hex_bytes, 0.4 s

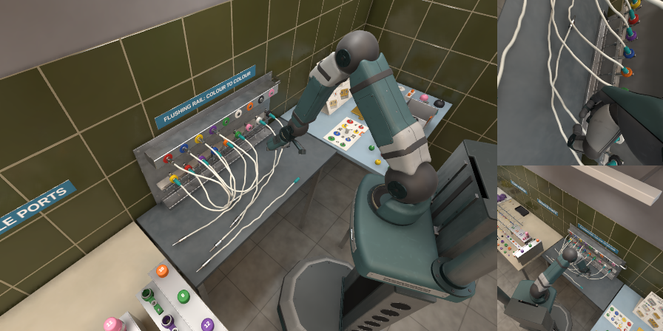R 147 849 848, 33 79 52, -93 36 5, 7, tips 17 31 106, 18 63 108, 7 43 74. Base. Camera 983, 1 75 66, 100 -1 0

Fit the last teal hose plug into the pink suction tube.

A6F70290A7BF944B56ED4800800800800800800800800800800800800
